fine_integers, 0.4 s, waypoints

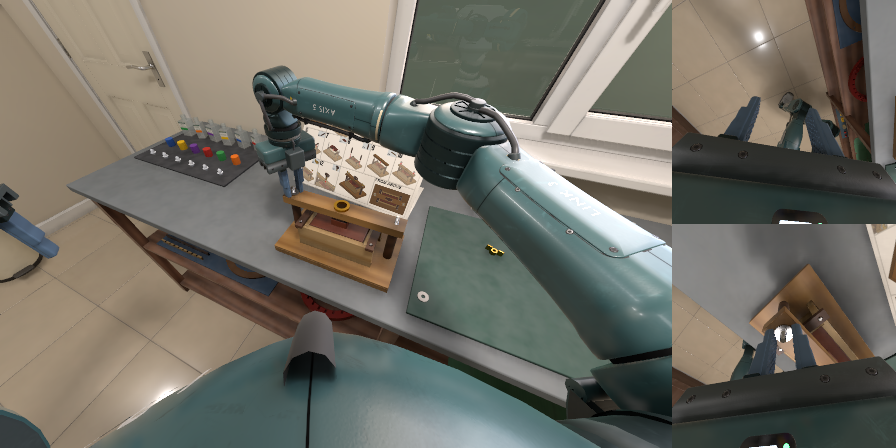R 543 60 153, 0 0 -100, 53 -85 0, 21. L 328 429 218, -1 -1 -100, 42 -91 0, 60. Base. Camera 109 -6 478, 69 -6 -72, -8 -100 0
54328,5985,15310,-30204,-8573,-34,2122,32835,42913,21803,30611,6816,-105,5957,0,0,0

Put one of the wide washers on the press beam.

54321,5979,15114,-30123,-8553,71,3622,32834,42908,21807,30636,6768,-152,5957,-12,-19,0
